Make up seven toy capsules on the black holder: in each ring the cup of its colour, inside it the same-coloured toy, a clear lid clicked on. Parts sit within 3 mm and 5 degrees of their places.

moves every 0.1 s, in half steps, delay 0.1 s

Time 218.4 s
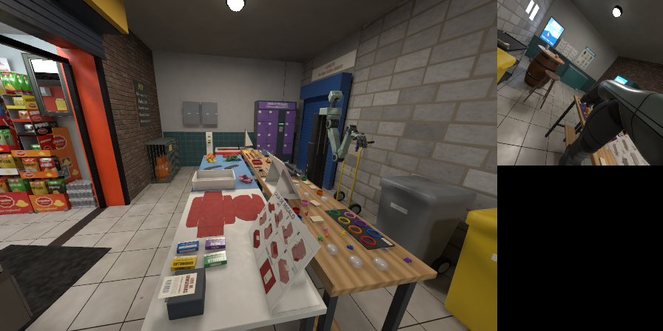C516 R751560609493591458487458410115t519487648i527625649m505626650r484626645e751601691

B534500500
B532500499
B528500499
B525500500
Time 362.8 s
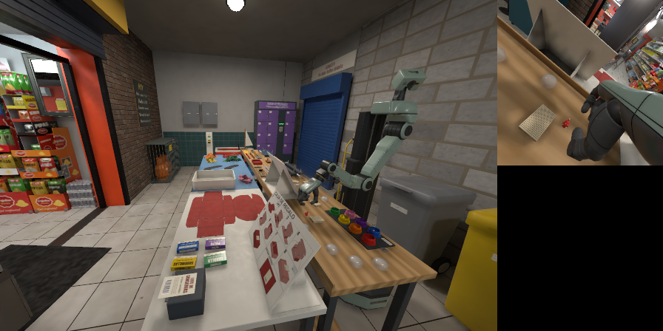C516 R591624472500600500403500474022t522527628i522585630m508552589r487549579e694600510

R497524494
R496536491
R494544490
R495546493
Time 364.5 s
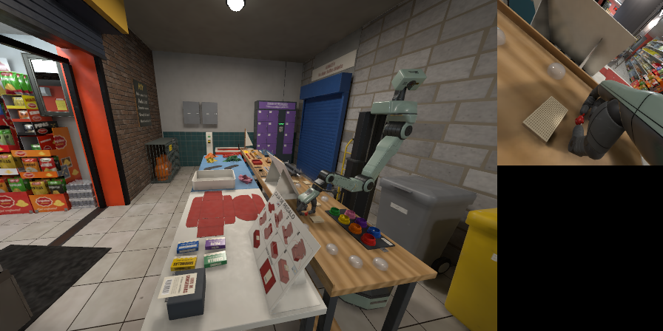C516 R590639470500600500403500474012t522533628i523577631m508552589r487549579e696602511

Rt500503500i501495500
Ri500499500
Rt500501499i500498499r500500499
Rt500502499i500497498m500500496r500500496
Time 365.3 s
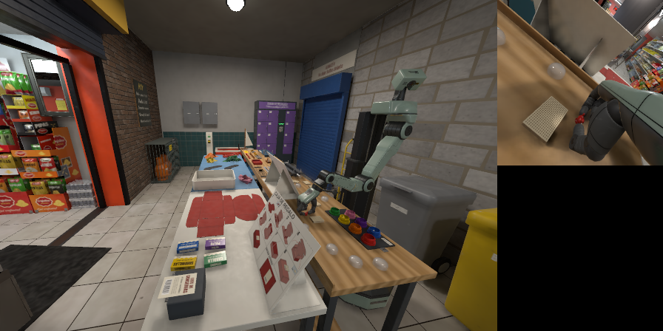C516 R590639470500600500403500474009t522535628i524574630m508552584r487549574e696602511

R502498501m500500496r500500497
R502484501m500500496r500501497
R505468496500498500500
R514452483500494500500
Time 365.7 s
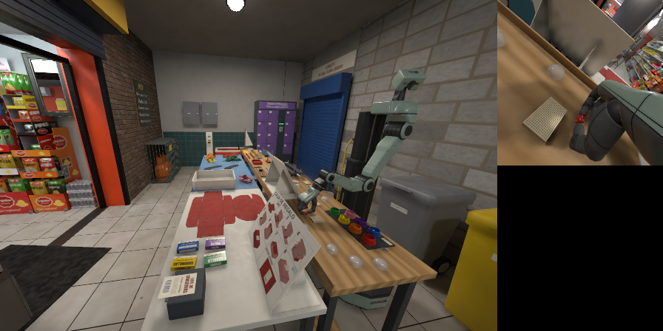C516 R590635470500600500403500474009t522536628i524575630m508553579r487550571e696602510

R528446467500490500500m500501499r500501498
R547460449500484500500
R561480433500480500500
R567494425501478498500
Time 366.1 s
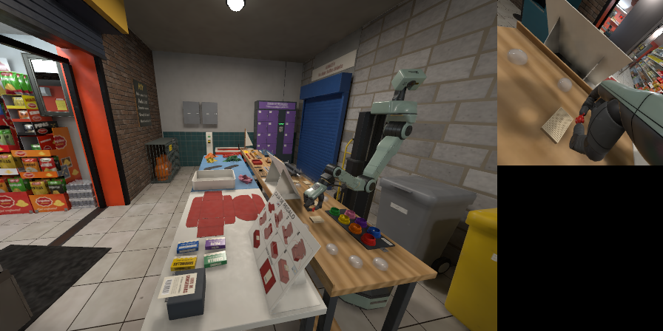C516 R600627459499600500407499463009t522536628i524575630m508553578r487550569e699603508

R569500426501478498500
R569502426498478499500
R566502427498476499500
R566500427501476498500
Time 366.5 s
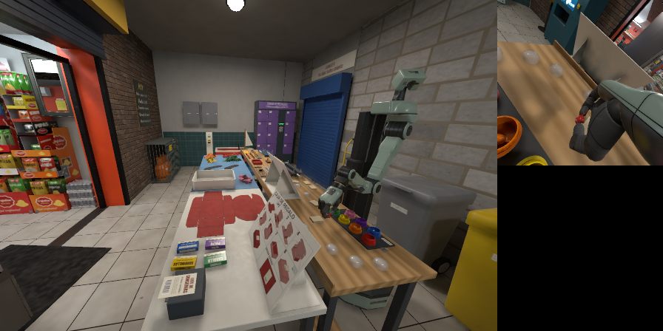C516 R615627443499600500415499448009t522536628i524575630m508553578r487550569e706605504

R569500426501478498500
R569500426498478499500
R566500427498478499500
R565498429498478499500
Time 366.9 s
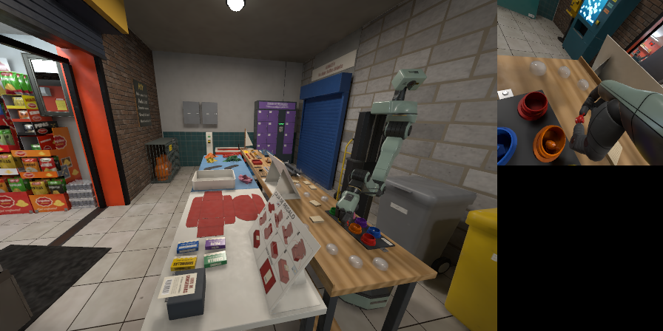C516 R631627427499600500425500434009t522536628i524575630m508553578r487550569e711606500

R562500431498478499500
R553502443498482499500
R541504456498488499500
R524512474498492499500
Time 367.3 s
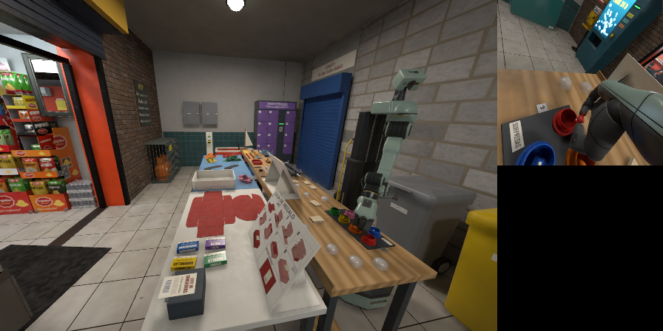C516 R643627415499600500434500425009t522536628i524575630m508553578r487550569e714606496

R510518490
R501512498501498498500
R500504500
hold
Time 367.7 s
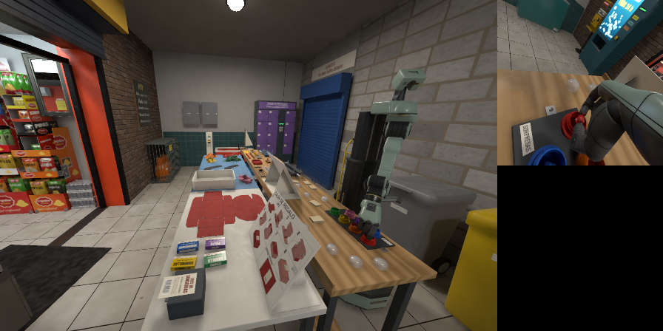C516 R644630413500600500436501423009t522536628i524575630m508553578r487550569e714606496

hold
Ri500497499
Rt500501500i500499500
Rt500499500i500501500
hold
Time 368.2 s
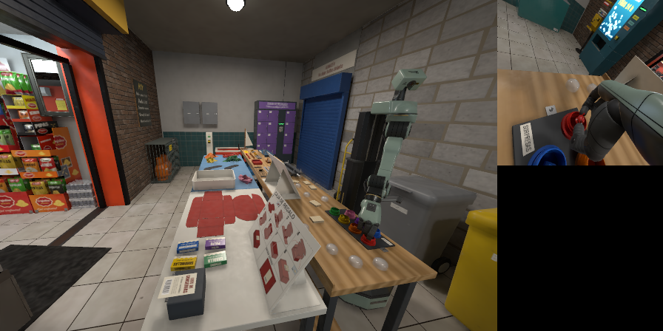C516 R644630413500600500436500423009t522536628i524575631m508553578r487550569e714606496

Rt500499500
Rt500498500i500501500
Rt500496500i500503500
Rt500492501i499508499m500499503r500499503
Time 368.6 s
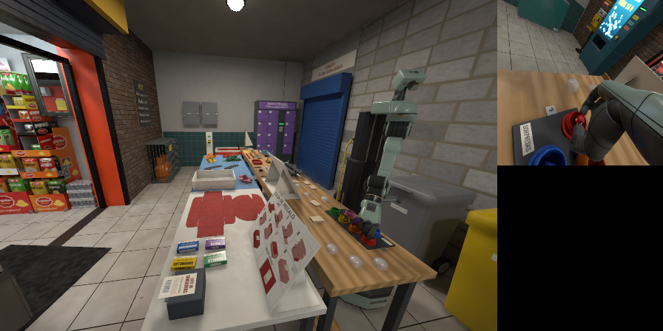C516 R644630413500600500436500423012t522534628i524577631m508553578r487550569e714606496

Rt500495500i499506499m500499507r500499506
Rt500499500i499504500m500500507r500498507
Rm500500507r500499507
Rt500501500m500500505
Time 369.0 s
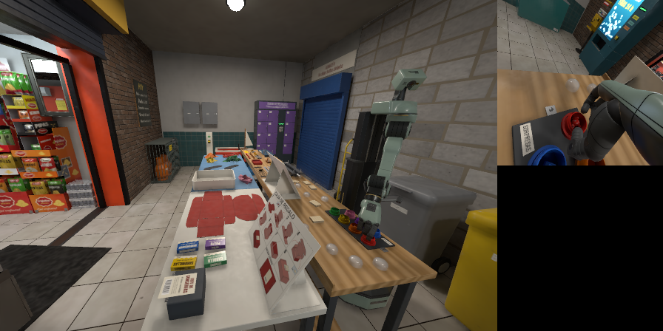C516 R644630413500600500436500423020t522529629i523583630m508553585r487549575e714606496

Rr500500503
Rm500500502
Rr500500501
R500496500
R500484500
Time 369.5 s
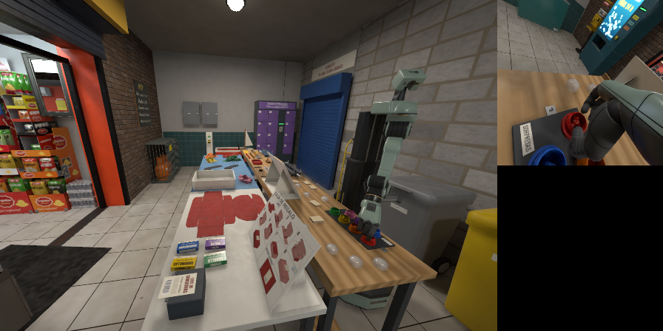C516 R644630413500600500436500423020t522529629i523584631m508552589r487548579e714606496

R500472500
R500468500
R500472500
R500484500500500500500
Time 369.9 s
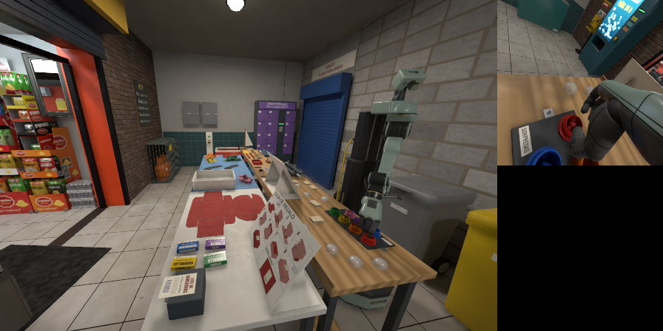C516 R644624413500600500436500423020t522529629i523584631m508552589r487548580e713605495

hold
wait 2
Rt500497505i500504507m500500505
Rt500487515i501517517m499502524
Rt501472520i503531519m498527549
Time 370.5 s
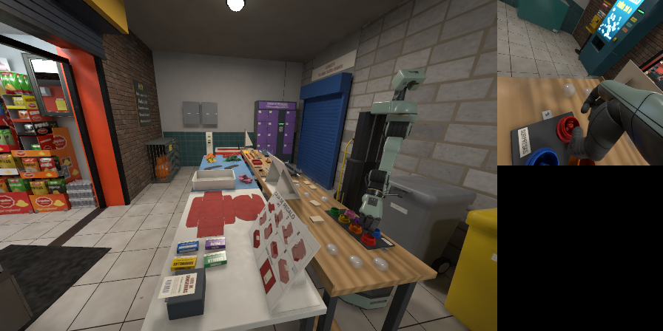C516 R644623413500600500436500423023t522527632i522586635m508552593r487548580e713605495

Rt499465513i507531511m500564552
Rt499471504i507522501m501562534
Rt497485499i505510498m502547511
Rt498494499m501520501
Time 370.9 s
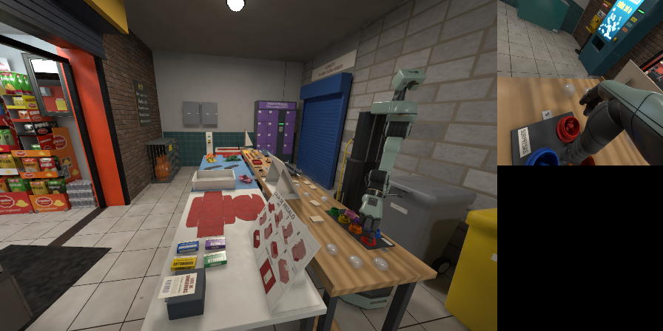C516 R644623413500600500436500423108t521490648i529622650m507612650r487548580e713605495

Ri501502500
R501498503t499501500i501496501m500498499
R500490512500502500500t500505501i500491501m500492499
R500484525500506500500t500508501i500489501m500489500
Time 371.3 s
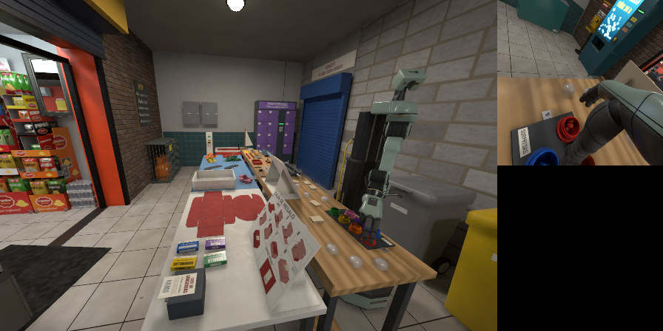C516 R644623414500600500436500423115t520488648i531622650m508622650r487548580e713605495

R500488553500512500500t500510501i500490500m500489500
R501496581500516500500t500510500i500490500m500489500
R501500597500520500500t499511500i500490500m500489500
R500500601500522500500t500511500i500489500m500489500
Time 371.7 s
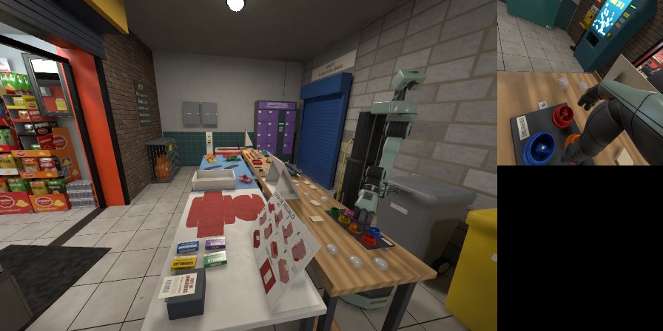C516 R644620427500600499428499430089t520500649i531608650m508608650r487548580e717609503

R501502604501522498500t500511500i500490500m500489500
R500502606503522499500t500511500i500491500m501495500
R500500606503522499500t500509500i500496500m501495500
R500500606501522498500t500503500i500498500
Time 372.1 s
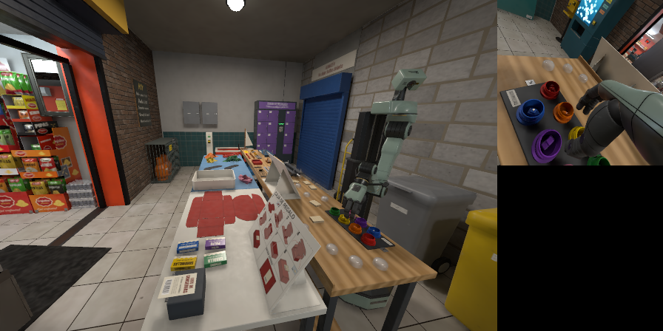C516 R643621450500600499418499443064t519514649i531596650m508597650r487548580e724613514

R501500604503522499500t500498500m499500500
R500500603503522499500t500502500i500497500m500498500r500500499
R499500605503524499500t500501500i500499500m500499500r500500501
R500502606503524499500i500499500r500500501
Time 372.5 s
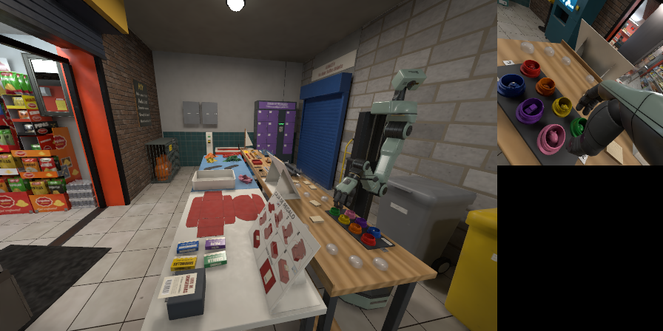C516 R643620473500600499409500458060t520516649i531594650m508595650r487548579e731615522

R500500606502522501500t500501500i500501500r500500501
R500500606502522501500
R500502606501522498500
R500500603503522499500
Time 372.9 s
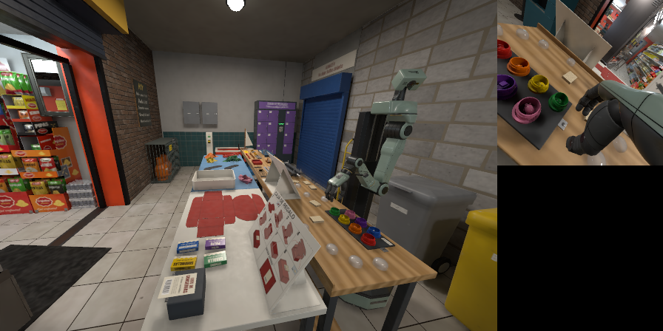C516 R642621496500600499403499474058t520517649i531594650m508594650r487548580e737616527

R499500596503520499500
R500500585503518499500
R500500564503514499500
R500500541502510501500
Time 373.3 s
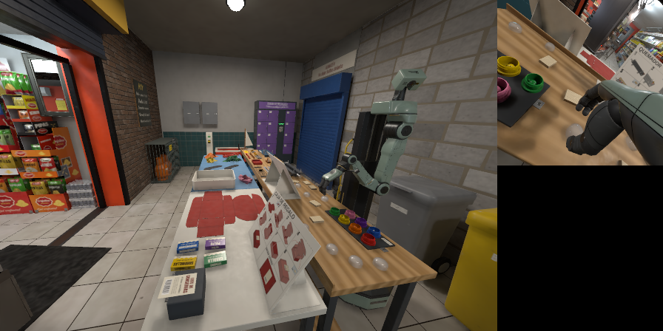C516 R642621516500600499401500488058t520517649i531594650m508594650r487548580e739616528

R498502520
hold
R500500500
hold
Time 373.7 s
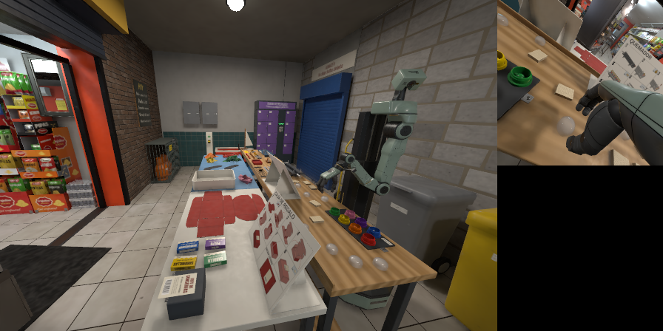C516 R642621520500600499400500491058t520517649i531594650m508594650r487548580e740616528

R500502500
R497514498
R492528493
R491544491
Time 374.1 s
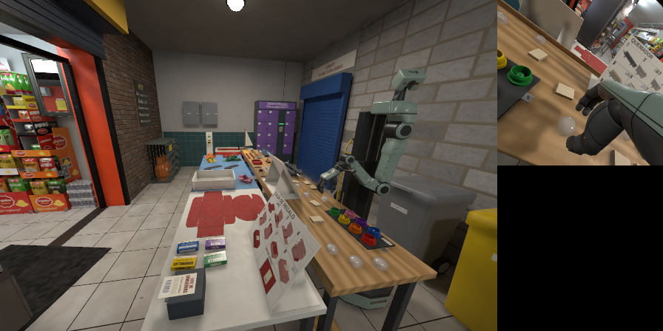C516 R641624520500600500400500491058t520517649i531594650m508594650r487548580e741616528

R489550491
R494544494
R498532499
R500516500
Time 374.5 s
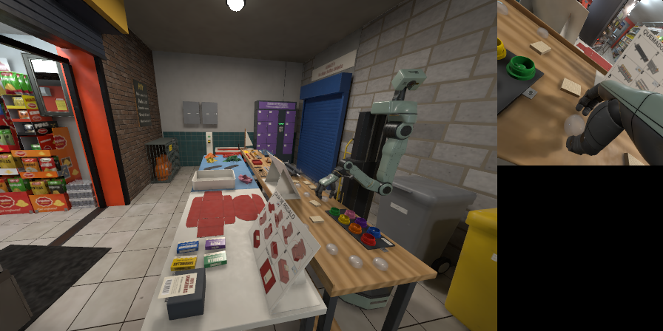C516 R640633518500600500400500491058t520517649i531595650m508594650r487548580e745616528

R502504501500500500500
hold
R500500500t500502500i500498500m500498500
Rt500505500i500495500m500495500
Ri500495500
Rt500505500i500494500m500495500
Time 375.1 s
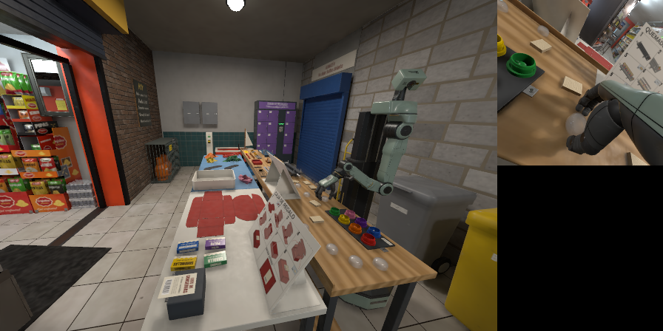C516 R640634518500600500400500491052t520520649i531591650m508591650r487548580e746616528

Rt500504500i500494500m500495500
Rt500504500i500494500m500495500
Rt500501500i500498500m500499500
Rt500507499i500497499m500498499r500500498
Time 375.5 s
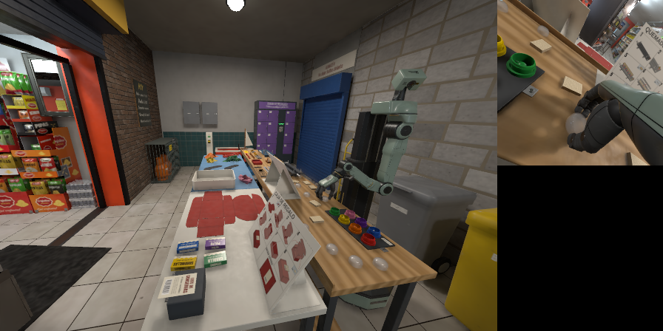C516 R640634518500600500400500491045t520522649i531586651m508587650r487548580e745616528

Rt501513497i499495498m500496498r500500496
Rt501517497i499493498m500494498
Rt501515497r500500496
Rt501515497i499491498m499492498r500500497
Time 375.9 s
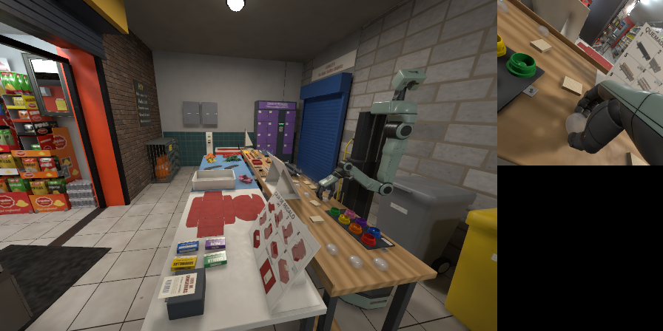C516 R640634518500600500400500491042t520525648i530586650m508587649r487548576e746616528

Rr500500497
Rr500500497
hold
R500496500r500501497
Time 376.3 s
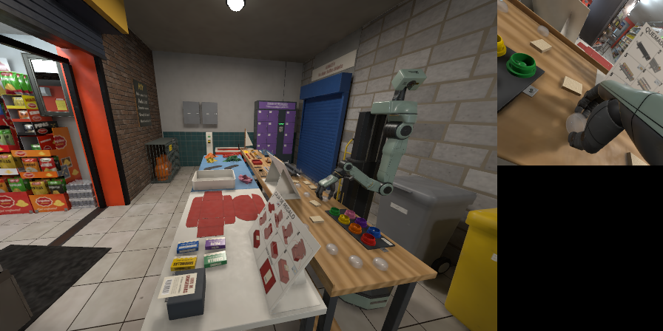C516 R640634518500600500400500491041t520525648i530585649m508586649r487549573e746616528

R500484500
R501468498r500501497
R502446492500498500500
R506430478500494500500r500501498
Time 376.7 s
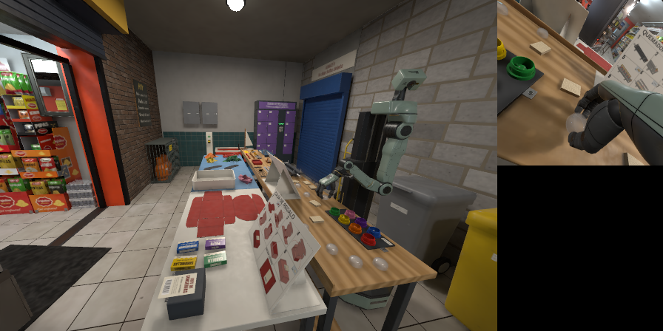C516 R640629518500600500400500491041t520525648i530585649m508586649r487550569e742616528

R511442449500486500500
R516462422501478498500
R522482407499474497500i500492499r499501499
R524494404498472499500
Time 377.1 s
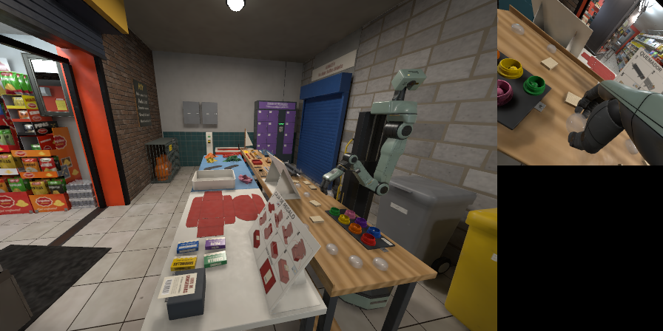C516 R643618505500600501402500479041t520525648i530585649m508586649r487551568e736616527

R525500402498472499500
R524500401498472499500
R524500401498472499500
R523502403498472499500
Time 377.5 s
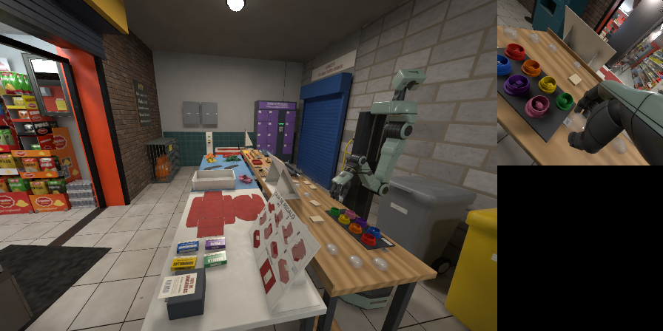C516 R649618484500600501409500459041t520525648i531585650m508586649r486551567e735616524

R521508413498474499500
R517516429497478501500
R511524456497486501500
R505526482
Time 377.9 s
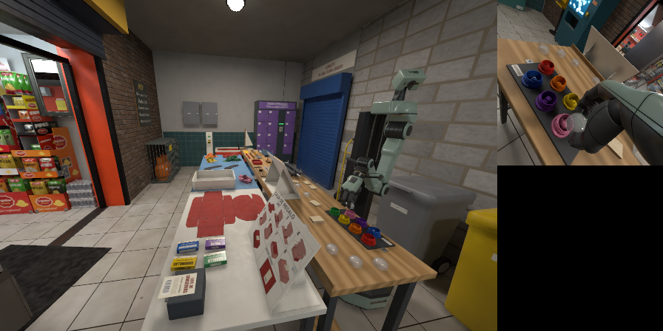C516 R653620467500600501417500444041t520525648i531585650m508586649r486551567e734616522

R502518497
hold
hold
hold
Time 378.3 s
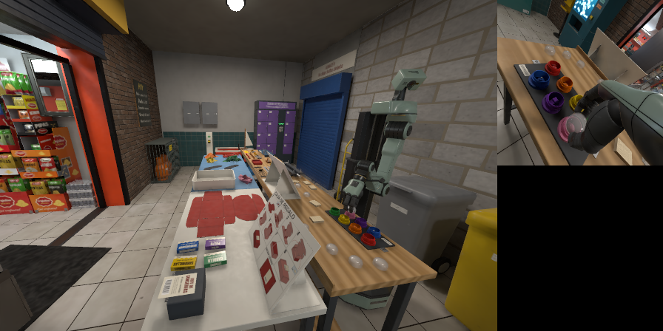C516 R654623465500600500418500443042t520524648i531585650m508586649r486551567e736616523

R498508499
R499516497
R501518498
R500516500
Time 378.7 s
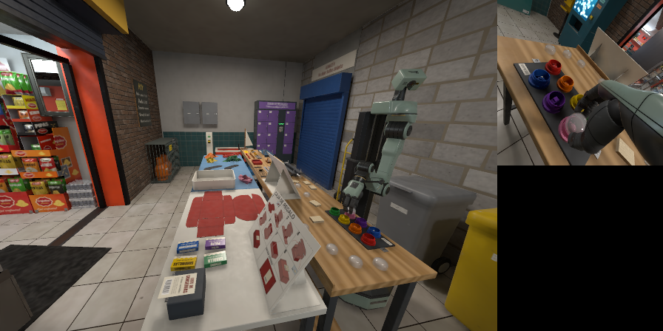C516 R654626465500600500418500443042t520524648i531585650m508586649r486551567e737616523

hold
hold
hold
Rt501520496i498490498m501492498
Rt503532492i498484496m500486496r501500501
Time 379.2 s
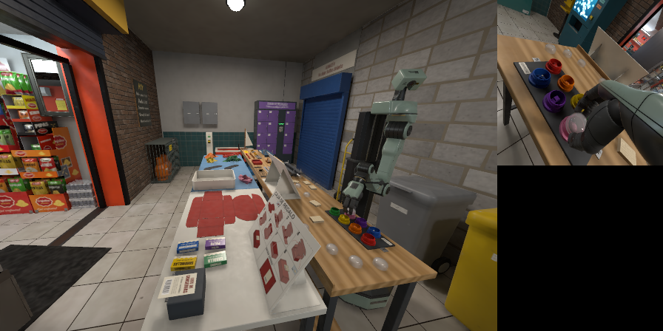C516 R654626465500600500418499443041t520525648i531585650m508586649r487551568e737616524

Rt503538489i497481495m500483495
R500508500t504539488i498480495m499483494
R500516500
R502524501r500500499
R500532500
R500538500
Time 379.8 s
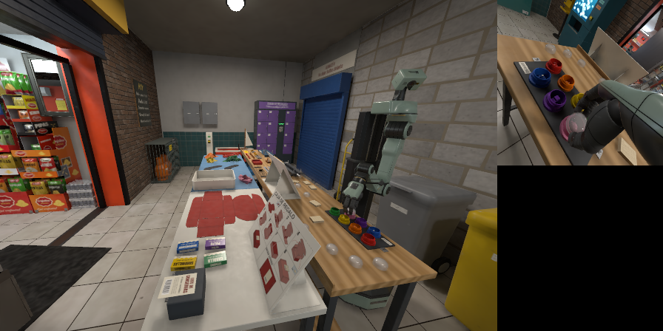C516 R654627465499600499418498443041t519525648i531584650m508585649r487551567e738616524

R500536500
R500532500
R500518500
R500504500
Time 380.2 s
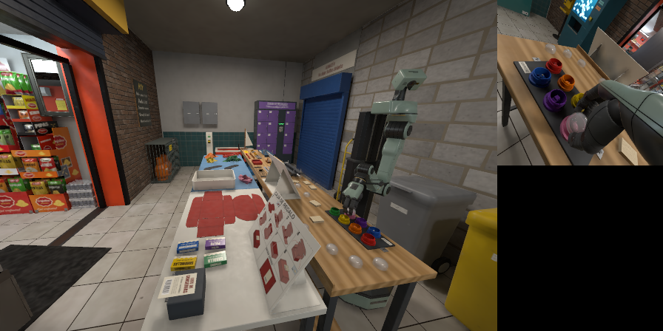C516 R654627465499600499418498443041t519524648i531584650m508585648r487551567e738616524

R500492500
R502480501
R502482501
hold
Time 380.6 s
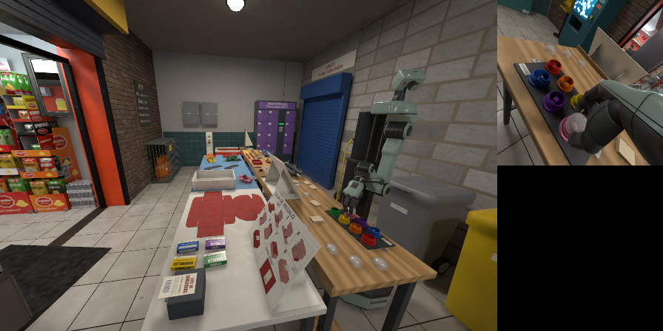C516 R654624465500600500418500443041t519525649i531584650m508585649r487551567e736616523

hold
hold
R500506500
R500512500
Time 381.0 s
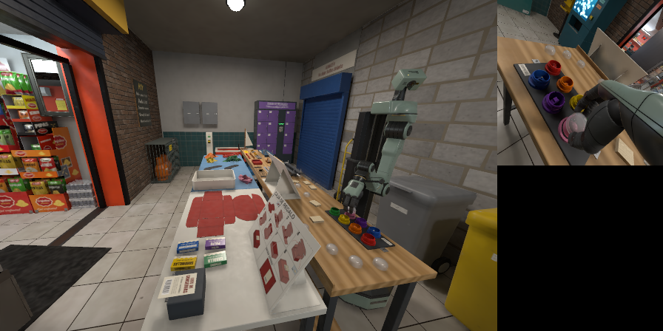C516 R654625465500600500418500443041t519525649i531584650m508585649r487551567e737616523

R500514500
R500512500t503530492i498485496m500487496
Rt501510498i499495499m500495499
Rt500499500i500501500m500501500
